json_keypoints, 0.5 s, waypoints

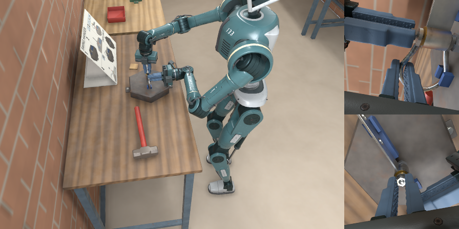R 511 -54 127, -1 0 -100, -99 15 1, 12. L 494 -5 120, 97 24 0, -1 5 -100, 9. Base. Camera 334 1164 1138, 2 -67 -75, -100 -3 0
{"right": {"points": [511.4, -54.2, 246.9, 526.7, -56.3, 126.8, 494.9, -51.5, 127.0]}, "left": {"points": [377.8, -33.8, 119.9, 494.2, -4.7, 105.9, 494.5, -6.1, 134.7]}, "base": [0.0, 0.0, 0.000]}

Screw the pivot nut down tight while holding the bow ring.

{"right": {"points": [511.5, -54.1, 246.9, 534.4, -54.5, 126.8, 487.3, -53.2, 127.0]}, "left": {"points": [377.5, -33.8, 120.1, 494.0, -5.1, 110.4, 494.2, -6.1, 130.6]}}
